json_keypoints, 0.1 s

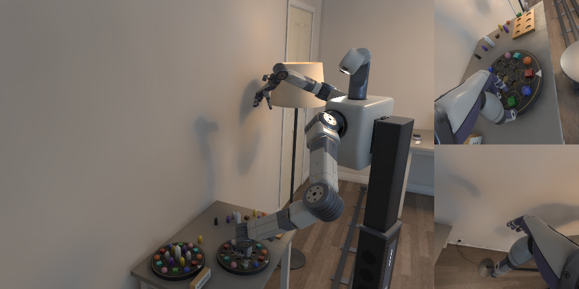R 605 -54 572, 0 0 -100, 100 0 0, 96, tips 15 -12 123, 21 106 124, 4 106 125, -13 107 122, -28 104 102. L 211 494 46, 0 1 -100, -76 65 0, 29, tips 15 -16 124, 15 -77 125, 6 -44 74, -10 -41 65, -21 -39 59. Camera -528 1269 886, 72 -62 -30, -66 -75 -2
{"right": {"points": [605.5, -53.8, 692.0, 547.5, -53.8, 572.0, 663.5, -53.8, 572.0], "thumb": [15.0, -12.0, 123.1], "index": [21.1, 105.6, 124.2], "middle": [4.0, 106.3, 125.3], "ring": [-12.5, 106.7, 121.6], "little": [-28.1, 104.4, 102.2]}, "left": {"points": [210.2, 493.3, 166.1, 192.1, 509.8, 46.1, 229.3, 478.2, 46.1], "thumb": [14.8, -16.5, 124.0], "index": [14.8, -76.9, 125.2], "middle": [6.1, -43.6, 74.2], "ring": [-9.7, -40.7, 65.2], "little": [-21.1, -39.1, 59.4]}}

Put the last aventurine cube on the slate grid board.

{"right": {"points": [605.4, -53.9, 692.1, 547.4, -53.8, 572.1, 663.4, -54.0, 572.1]}, "left": {"points": [220.6, 466.0, 183.1, 202.3, 482.1, 63.1, 239.8, 451.4, 63.1], "thumb": [14.9, -15.8, 123.9], "index": [15.2, -76.3, 125.3], "middle": [6.1, -43.9, 73.6], "ring": [-9.8, -41.1, 64.9], "little": [-20.8, -39.3, 59.0]}}
